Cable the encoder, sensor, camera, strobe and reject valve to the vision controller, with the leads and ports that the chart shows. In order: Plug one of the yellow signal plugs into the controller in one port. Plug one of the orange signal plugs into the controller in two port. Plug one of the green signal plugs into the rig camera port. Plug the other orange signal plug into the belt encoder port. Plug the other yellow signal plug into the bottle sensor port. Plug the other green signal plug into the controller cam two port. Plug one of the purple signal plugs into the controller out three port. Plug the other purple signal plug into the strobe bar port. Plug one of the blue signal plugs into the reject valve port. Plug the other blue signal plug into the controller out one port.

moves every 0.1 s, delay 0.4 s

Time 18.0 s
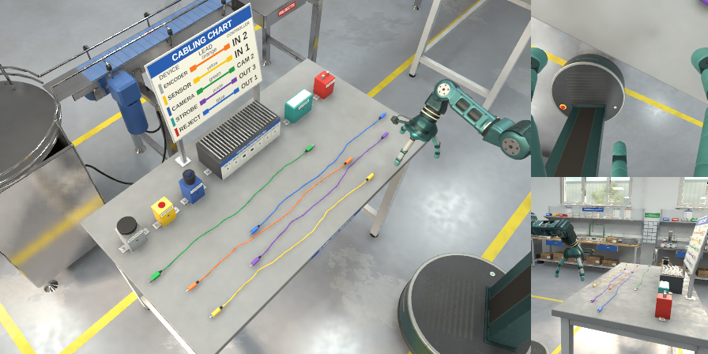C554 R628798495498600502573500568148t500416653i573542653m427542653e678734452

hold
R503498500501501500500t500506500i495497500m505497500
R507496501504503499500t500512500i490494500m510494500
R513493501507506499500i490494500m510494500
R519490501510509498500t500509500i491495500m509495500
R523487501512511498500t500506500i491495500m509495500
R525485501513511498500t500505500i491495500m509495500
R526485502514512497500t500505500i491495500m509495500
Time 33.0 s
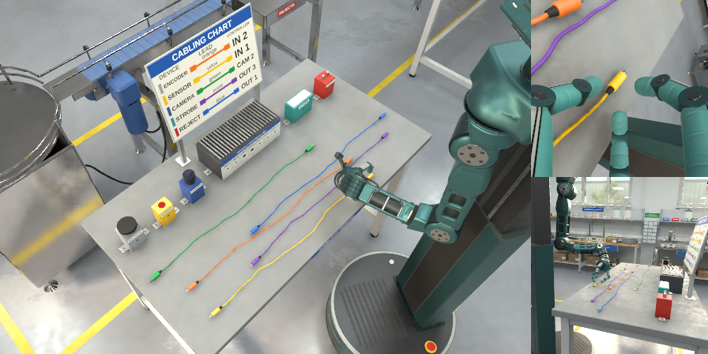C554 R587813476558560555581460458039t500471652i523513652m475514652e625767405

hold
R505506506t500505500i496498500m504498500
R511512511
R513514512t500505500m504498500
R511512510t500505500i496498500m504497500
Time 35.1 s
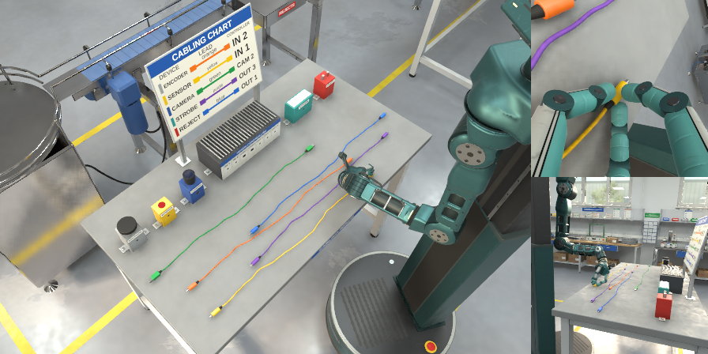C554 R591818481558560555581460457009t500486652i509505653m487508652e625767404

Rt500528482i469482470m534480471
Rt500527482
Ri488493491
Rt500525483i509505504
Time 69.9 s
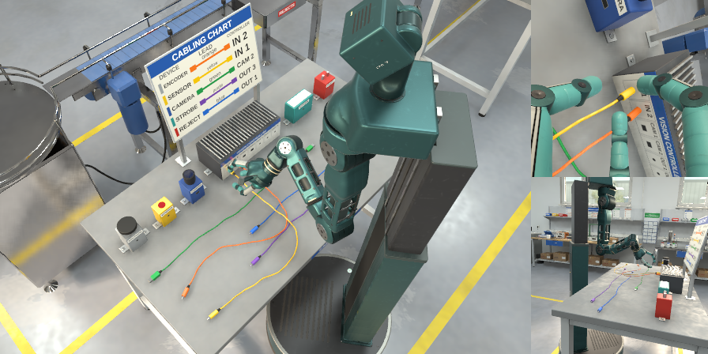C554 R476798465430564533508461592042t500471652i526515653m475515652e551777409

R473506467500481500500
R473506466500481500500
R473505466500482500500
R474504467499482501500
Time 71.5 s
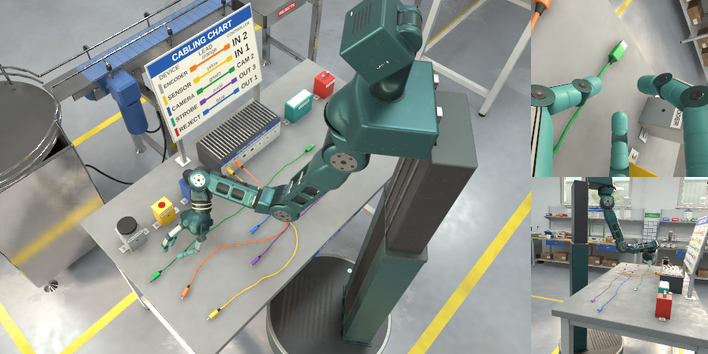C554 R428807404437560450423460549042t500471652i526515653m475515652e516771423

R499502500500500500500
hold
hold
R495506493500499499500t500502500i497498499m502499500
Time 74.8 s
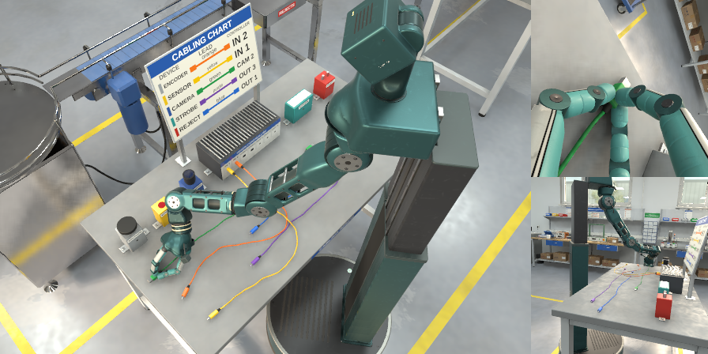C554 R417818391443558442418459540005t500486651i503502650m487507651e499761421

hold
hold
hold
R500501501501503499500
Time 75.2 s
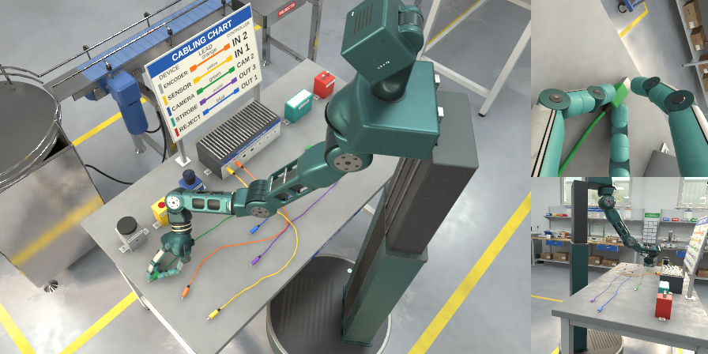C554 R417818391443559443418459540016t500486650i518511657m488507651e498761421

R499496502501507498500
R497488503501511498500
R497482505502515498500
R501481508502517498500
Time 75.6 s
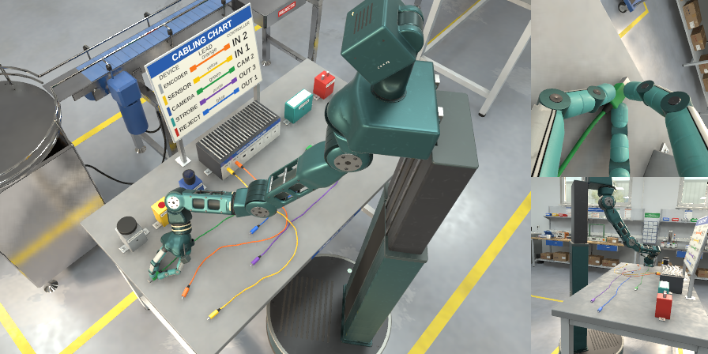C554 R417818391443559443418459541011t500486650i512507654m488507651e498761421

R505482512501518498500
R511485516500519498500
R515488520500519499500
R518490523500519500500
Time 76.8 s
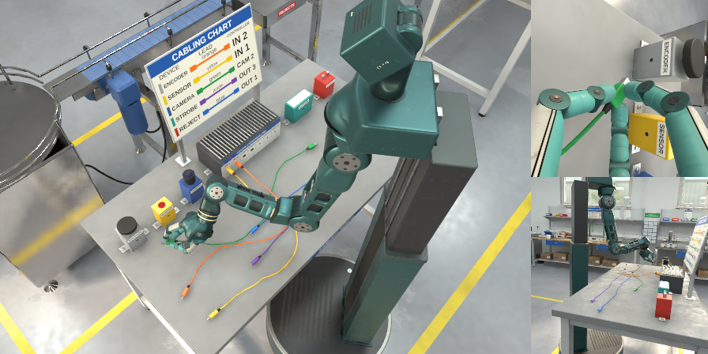C554 R429803411424565495463462585011t500486650i512507654m487507651e529775417

R528501531501519501500
R528502532501519502500
R527502532501519502500
R524505530501518502500
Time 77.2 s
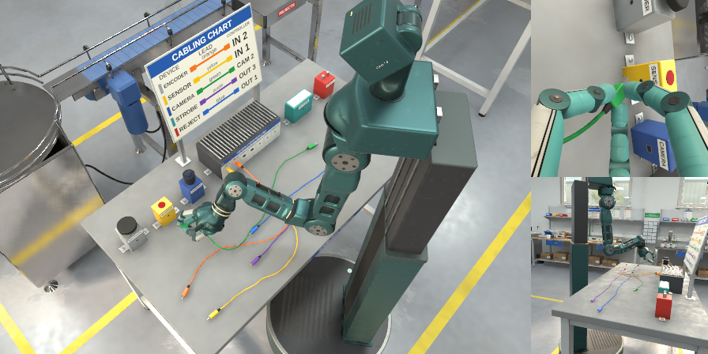C554 R440800425426565520492462592011t500486650i512507654m487507651e541777415

R518509527502517502500
R505514522502515502500
R494517516502512502500
R489514513502508501500
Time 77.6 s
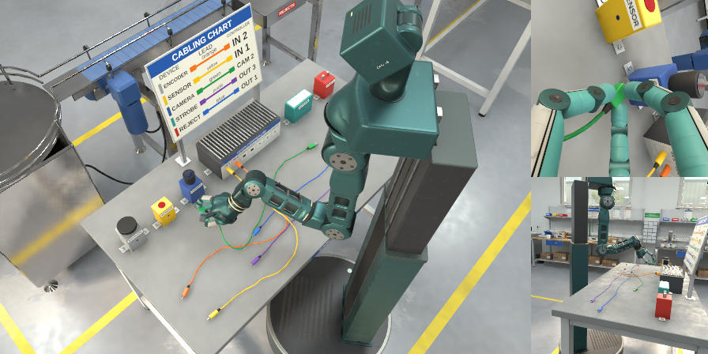C554 R453801439434563541519462590011t500486650i512507654m487507651e553777412

R489507510501504500500
R493502506
hold
hold
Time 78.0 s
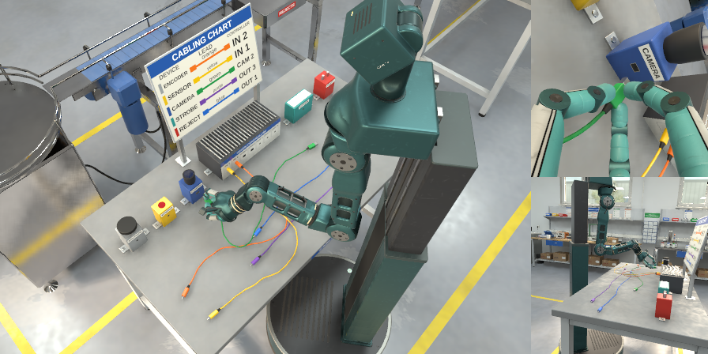C554 R454807449442560555538460583011t500486650i512507654m487507651e557777411

hold
hold
R498500502
R496500503
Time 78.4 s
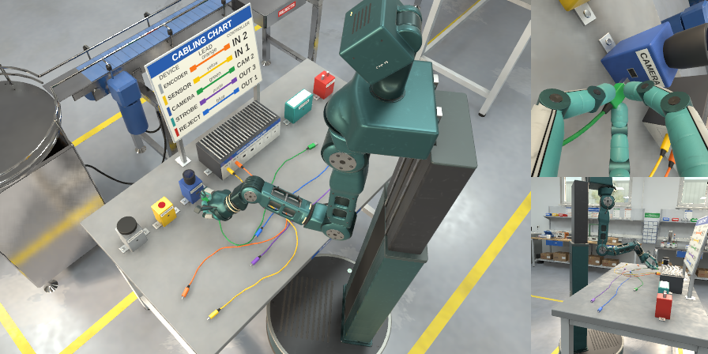C554 R452808451443560557540460582011t500486650i512507654m487507651e554777412

R496500504
R496500504
R496500504
R496500504499500500500
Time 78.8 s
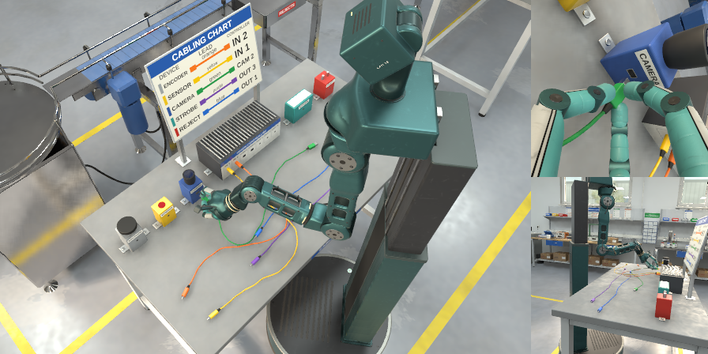C554 R452808451443560557540460582011t500486650i512507654m487507651e553777412

R496500504
R496500504
R496499504
R495499505
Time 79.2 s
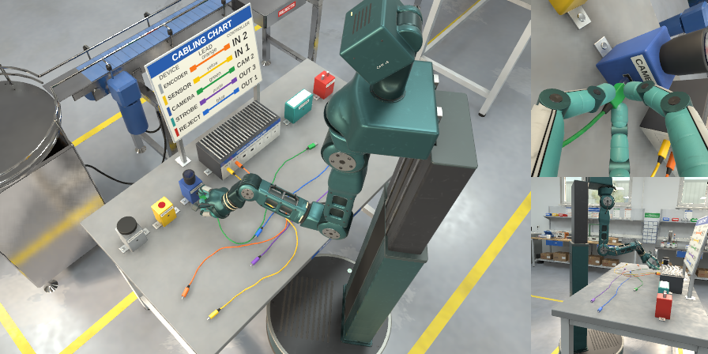C554 R450809453443560556540460583011t500486650i512507654m487507651e551777412

R494499506
R493499506
R493499507501500500500
R492499508
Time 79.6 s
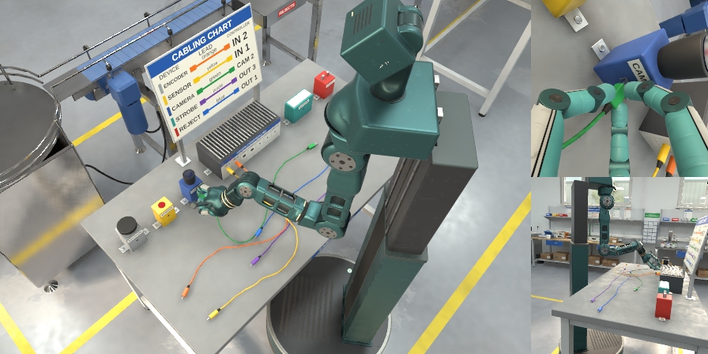C554 R449808454443560556540461583011t500486650i512507654m487507651e549777413

R491499509
R490499510
hold
R492498508i497498499
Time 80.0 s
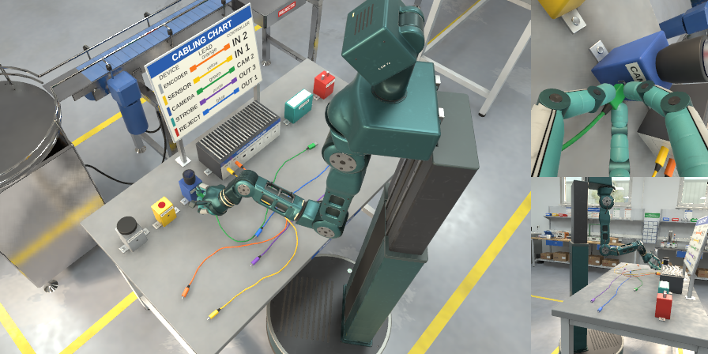C554 R448808455444561555539460583011t500486650i512507654m487507651e547777414

Ri495497499
Ri493496498
R493498507t500520489i497499500m526485482
R497499503t500507497i501501500m510494495
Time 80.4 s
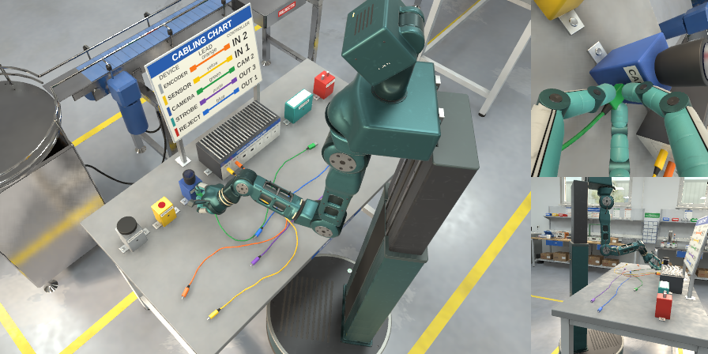C554 R447809456444561555539461583010t500486650i510506653m487507651e546777414

R501498499t500499500i503502500m500500501
R505493495t500499500i504502500m499500500
R510488490500498500500t500499499i504502500m499501499
R514485478499492499500t500499499i504502500
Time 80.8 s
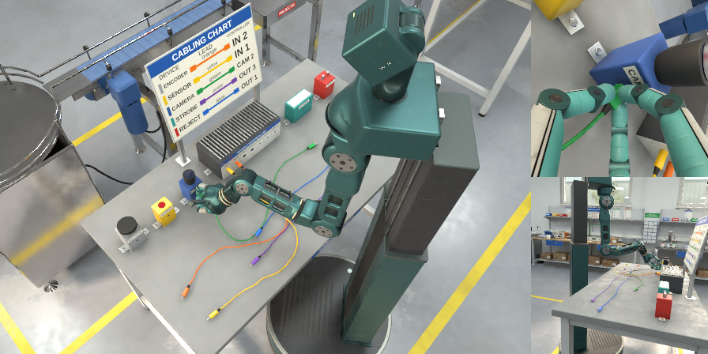C554 R447809456444562555539461583007t500486650i507504653m487507651e546777414

R515486469499487499500t500494500i507504500m495503500
R514491466500484499500t500487501i515509500m489506501
R511496466499483499500t500488502
R509498466499482499500m493504501
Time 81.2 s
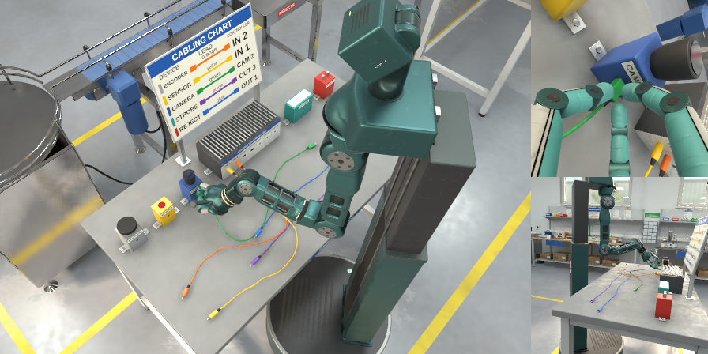C554 R449805453442561554537460584013t500484650i510506653m486508651e549777413

R509498466499482499500
R510498466499482498500
R509498465500481498500
R509498465500481498500
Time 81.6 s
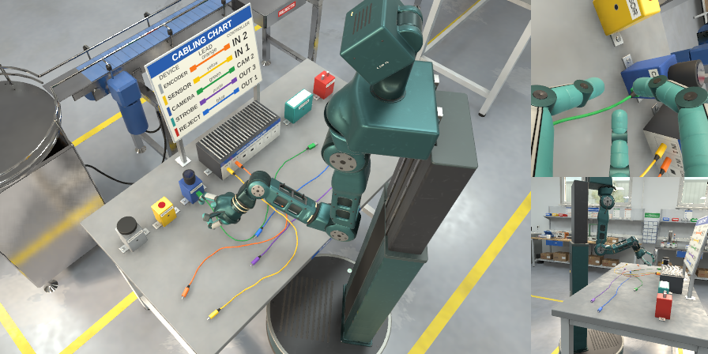C554 R454802439433562540518461590034t500473651i521512653m478513652e556777411

R509498465499482498500
R509498465499482499500
R509498464499481500500
R509498463500481500500
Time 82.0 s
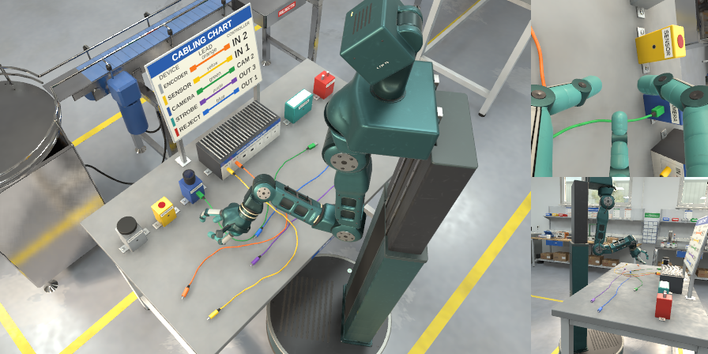C554 R459801421425564517488461591042t500471652i526515653m475514652e560776410

R509497463500482500500
R509497463499482500500
R509497463499481500500
R509498464500482500500
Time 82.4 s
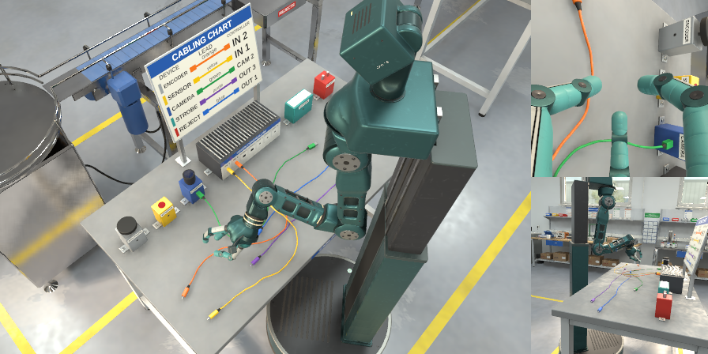C554 R463800404424565496462462585042t500471652i526515653m475514652e562776411

R509498465500483501500
R507498470499485501500
R506499476499487500500
R504499482500491499500
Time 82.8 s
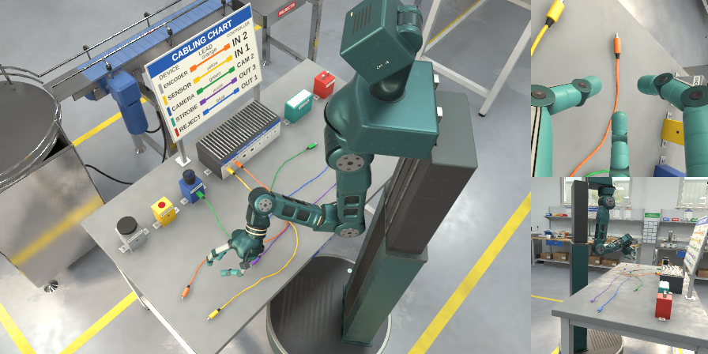C554 R467798387428565475441462571042t500471652i526515653m475514652e561776413

R503499488500494500500
R502500494
R501500498499499500500
hold
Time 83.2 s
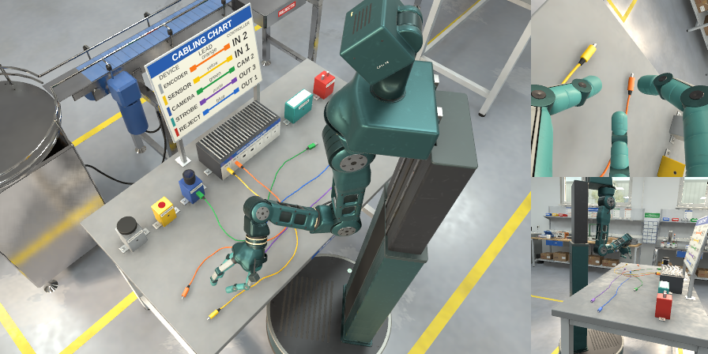C554 R470798374434564460428461557042t500471652i526515653m475514652e557777415

hold
B499500499
B497500493
B492500480
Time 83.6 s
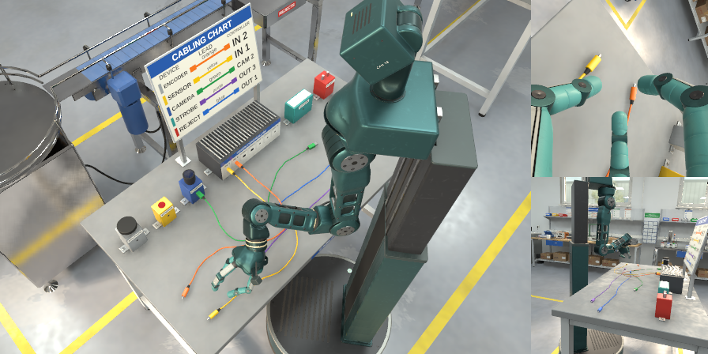C554 R471798372436564458426461555042t500471652i526515653m475514652e556777415

B486500463
R501499501 B481501446
B477502433
B474502424
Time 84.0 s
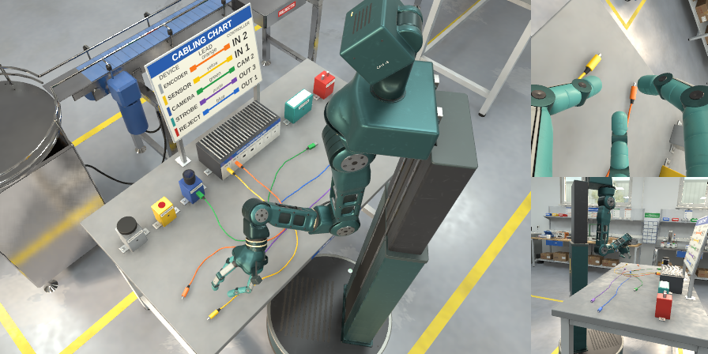C554 R471798372436564458426462555042t500471652i526515653m475514652e556777415

B472503419
R500500500 B471503416
B472503418
B474503424
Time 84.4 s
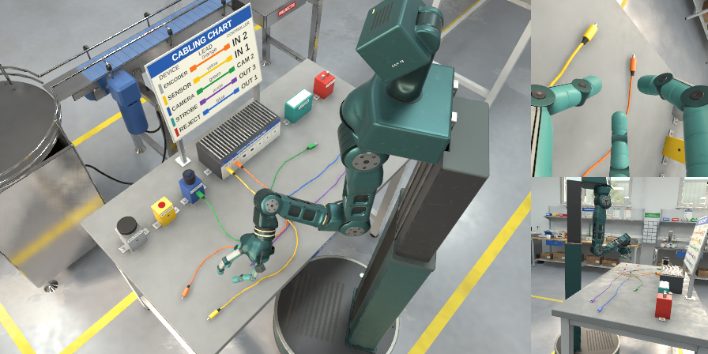C554 R474798383431564466433462564042t500471652i526515653m475514652e564777414

B476503432
B480503445
B485502459
R499501499 B490502476
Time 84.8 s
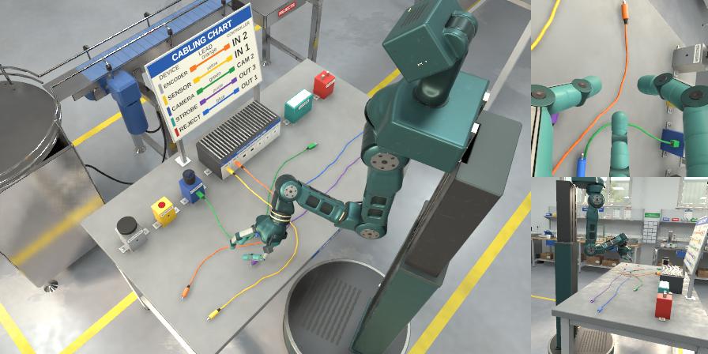C554 R484797404425564484451462578042t500471652i526515653m475514652e577777412

B497502490
B509502493
B523501484
B537501471
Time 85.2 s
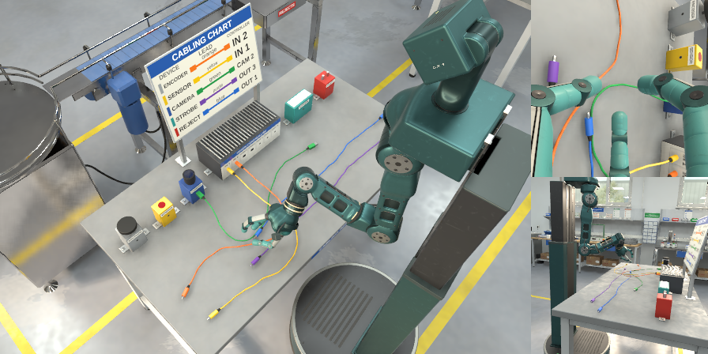C554 R491797415423564495463462585042t500471652i526515653m475514652e586777409

B548500462
B555499454
B556499452
B552499456
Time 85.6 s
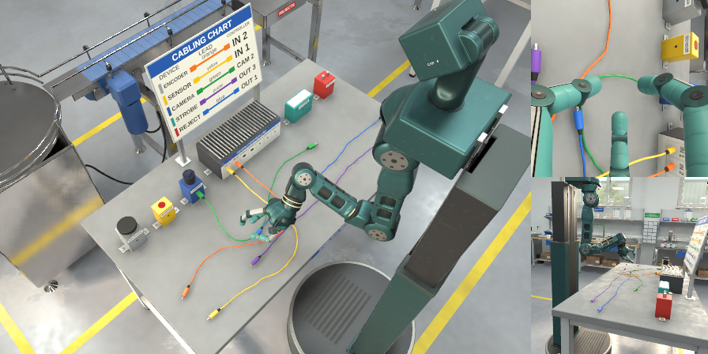C554 R488797422423563499467461586042t500471652i526515653m475514652e584777412

B544500461
B533500470
B518500481
hold
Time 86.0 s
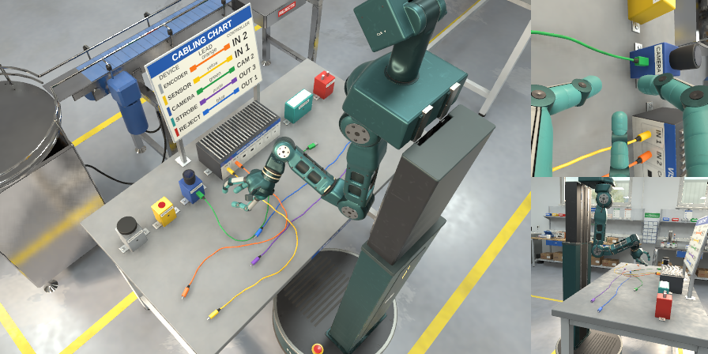C554 R473798452424564508477462590042t500471652i526515653m475514652e568777428

hold
hold
hold
hold
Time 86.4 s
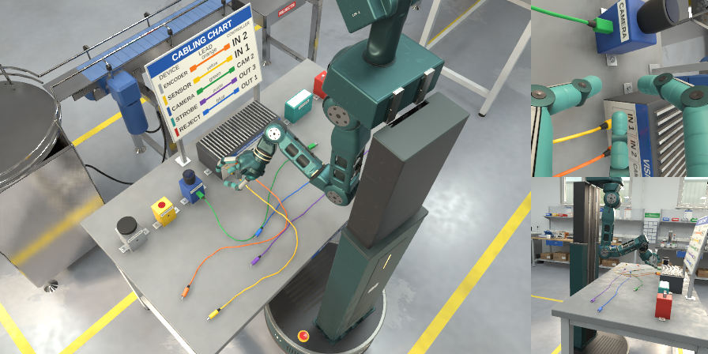C554 R468798470424564514484462591042t500471652i526515653m475514652e560777440

hold
hold
hold
R499500493500497500500
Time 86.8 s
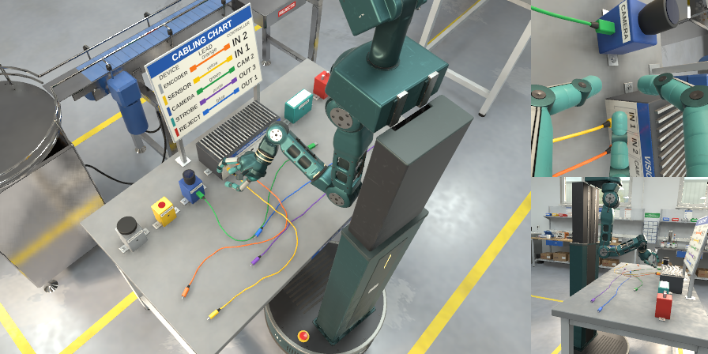C554 R469798468424564514484462591042t500471652i526515653m475514652e560777440

R496502487500494500500
R493503480500490500500
R492504473500486499500
R491504467500483499500
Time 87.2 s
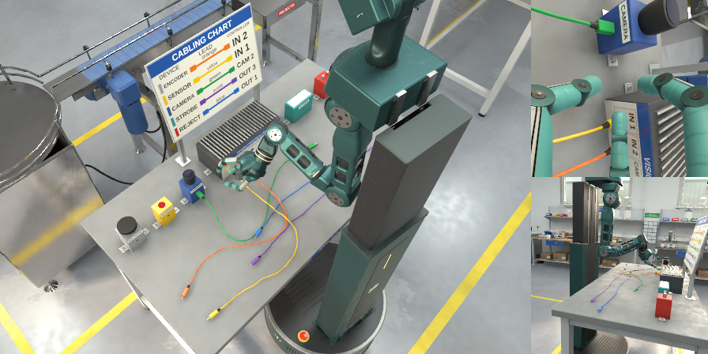C554 R469798468424564513484462591042t500471652i526515653m475514652e560777440

R490504464500482499500
R489504464500482499500
R489504465500482499500
R489504465499482500500
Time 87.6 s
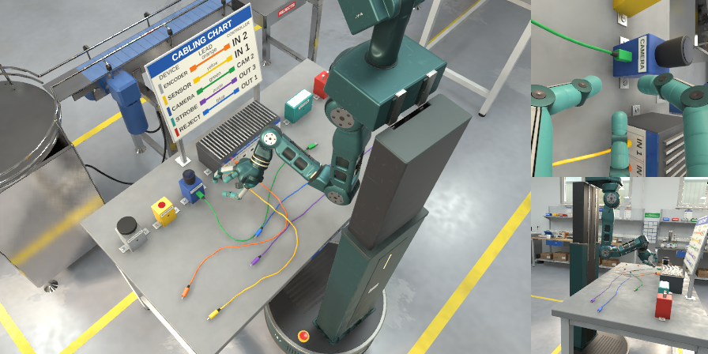C554 R466799457424564500468462587042t500471652i526515653m475514652e559777441

R489504464499482500500
R489504464500482500500
R489504464500482500500
R490505465499482501500
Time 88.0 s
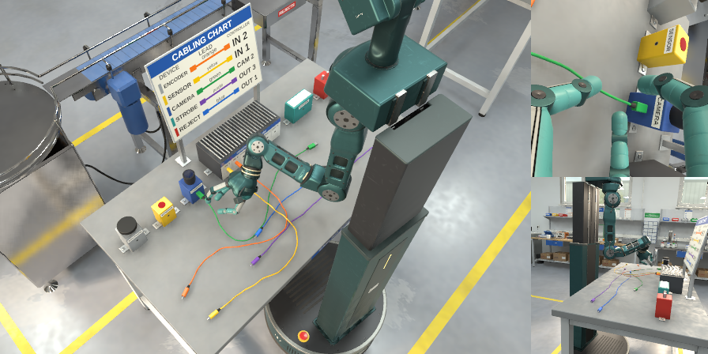C554 R461801441427565480446462575042t500471652i526515653m475514652e554777445

R490505465498482501500
R489504465498482501500
R489504465499482502500
R489505464499482502500
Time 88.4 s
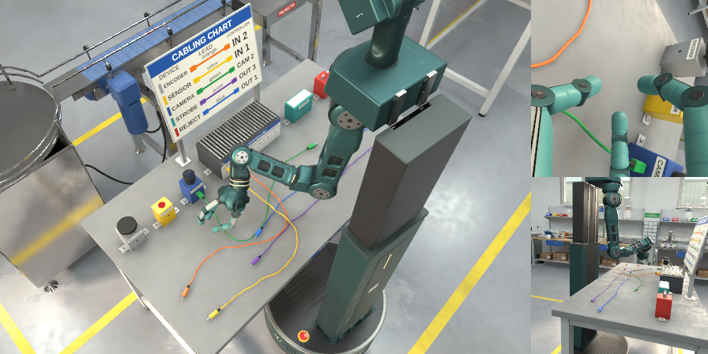C554 R457803426434565463430462560042t500471652i526515653m475514652e545777446

R489505464498483501500
R489504466498483501500
R489504468498484501500
R491506472498486501500
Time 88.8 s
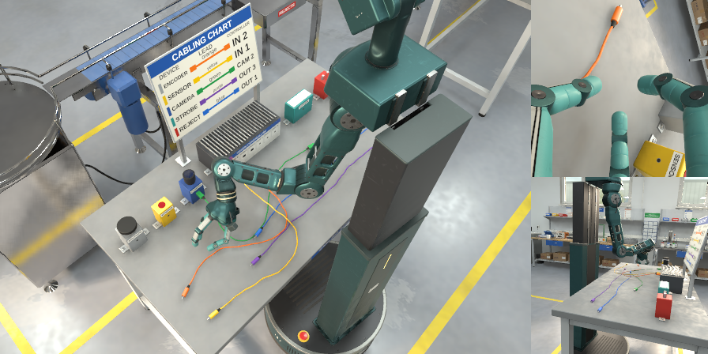C554 R451805408446562443416461536042t500471652i526515653m475514652e534775446

R492508477499489501500
R494509484499493500500
R496509490499496500500
R499506495
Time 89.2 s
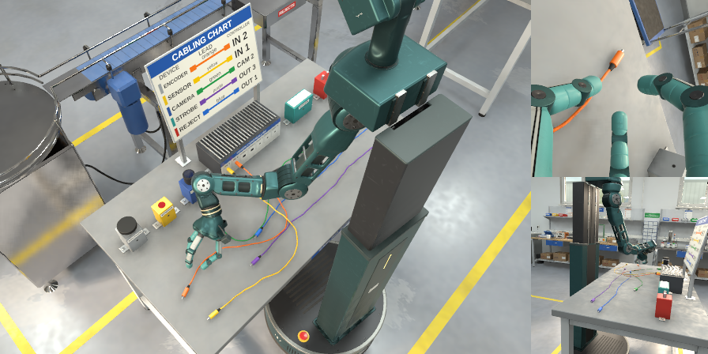C554 R447807393461560430410460516042t500471652i526515653m475514652e521771442

hold
hold
hold
R496506494500498500500t500502500i497498500m502499500
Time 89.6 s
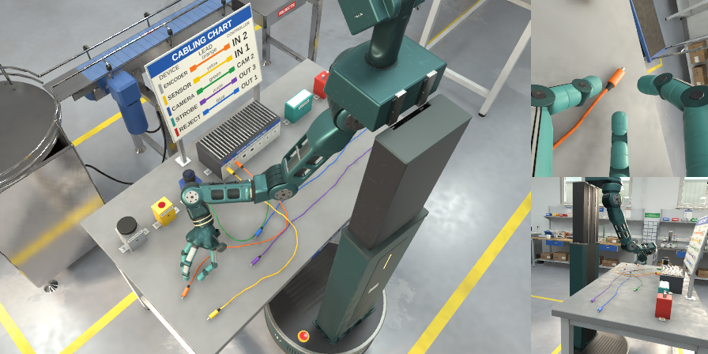C554 R445811386468558425409460507042t500471652i526515653m475514652e513767439

R492513487500496500500t500505500i495497500m504498500
R492514485500496500500
R494512487500497500500t500505500i495497500m504498500
R496508491t500505500i495497500m504498500
R498504494i495497500m504498500
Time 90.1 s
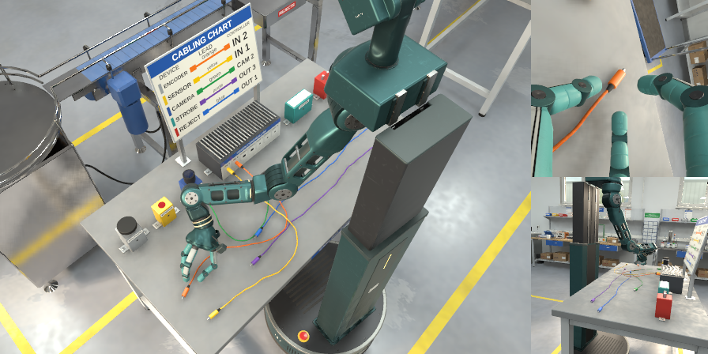C554 R444812385469558425409459506041t500471652i526515653m475514652e511766439

R500503497t500504501i495497500m503498501
Rt500503501i495497500m503498501
R500502500500500500500t500504501i495497500m503498501
Rt500505500i495497500m504498500
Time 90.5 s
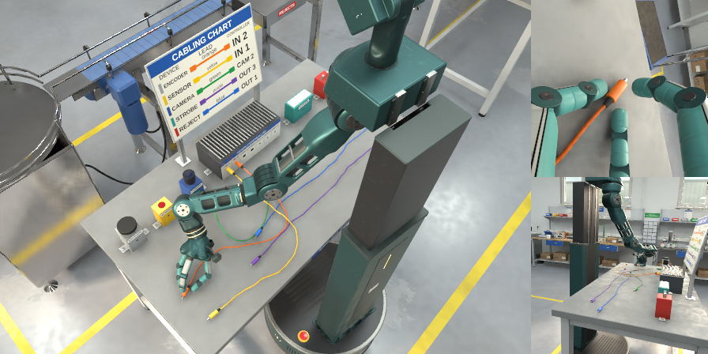C554 R441817380473558423409460502030t500477652i520512653m479512652e504761436

R500502500t500505500i495497500m505497500
R500502500t500505500i495497500m505497500
R500503500t500499500i495497500m500500499
R500504500t500499499i495497499m499500499
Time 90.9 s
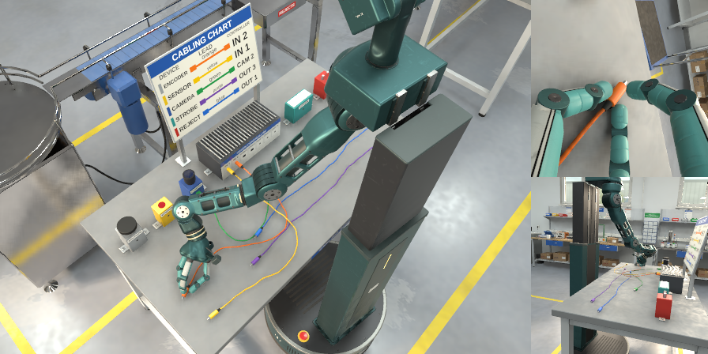C554 R441818378472558423409459502017t500483652i514508653m484509653e504761435

R500505500t500507497i493496496m508495496
R501506501t500518491i481489485m522487487
R501506501t500528483i471483473m533481475
R501507501t500530480i470482470m536479469
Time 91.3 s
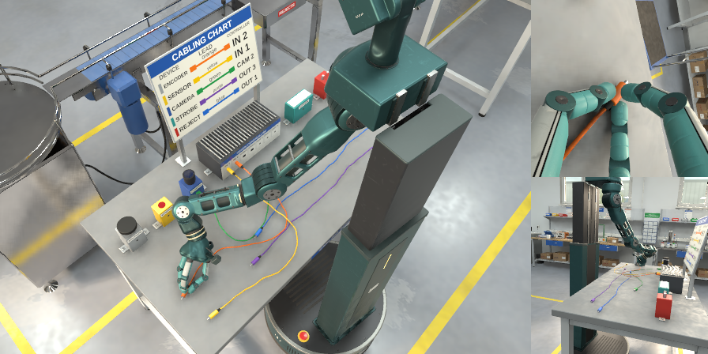C554 R441818379472558423409459502010t500486653i509505653m487508653e503760435

Ri471483472
Ri472484474
hold
Ri472484474
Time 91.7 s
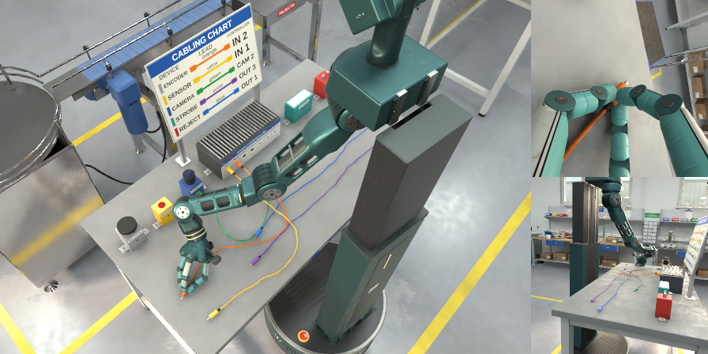C554 R441818378472557423409458502004t500488652i504502651m488507652e503760435

Ri490494494
Ri514508508
Ri518510509
Ri513507507
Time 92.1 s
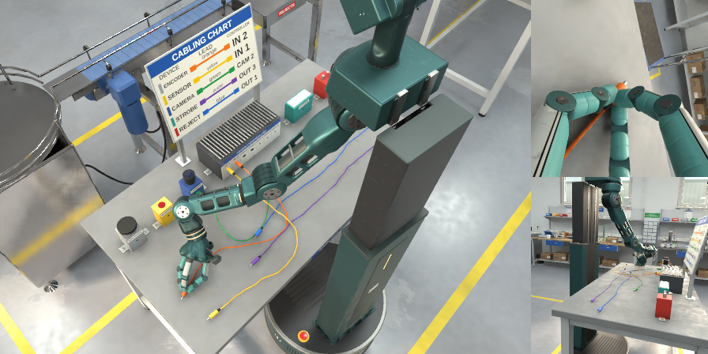C554 R441818378472556422409458502000t500489651i502501649m489506652e503760435

Ri501501500
Rt500527482i494496497
hold
hold
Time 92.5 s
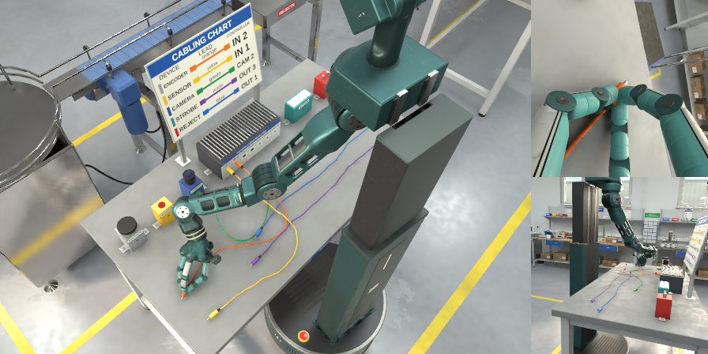C554 R441818378472556422409458502005t500490651i509505654m489506652e503760435

hold
hold
R501504500502504499500
R502500500502507498500
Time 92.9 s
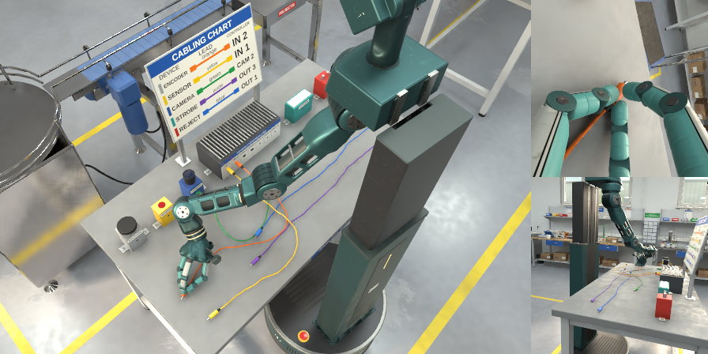C554 R441818378472557423409458502007t500490651i511506654m489506652e503760435

R502493500502511498500
R502486500502515499500
R500481501502517499500
R498482502502518499500
R495485504501519499500
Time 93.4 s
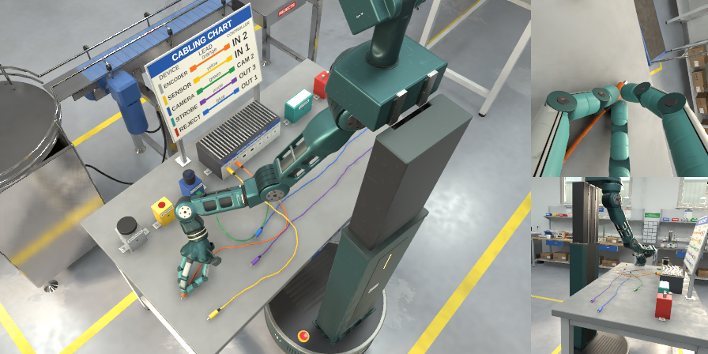C554 R441818378469558425409459506004t500492650i509505653m489506652e506762435

R493488505500519499500
R491490506500518500500
R490491507500518500500
R490492508500518500500
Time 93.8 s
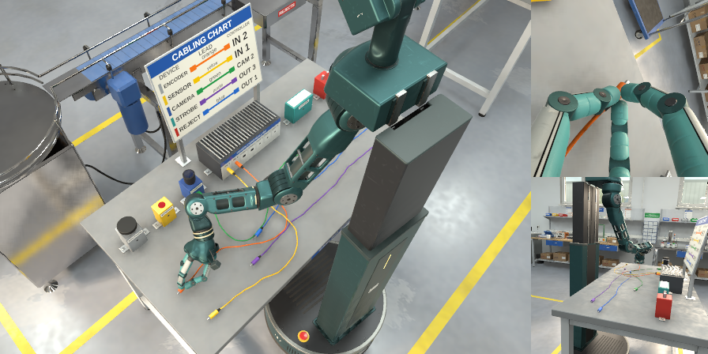C554 R440811379453562437412460527004t500492650i509505653m489506652e516768436

R490492508500518500500
R490492508501519499500
R489492508501519499500
R489493507500518500500
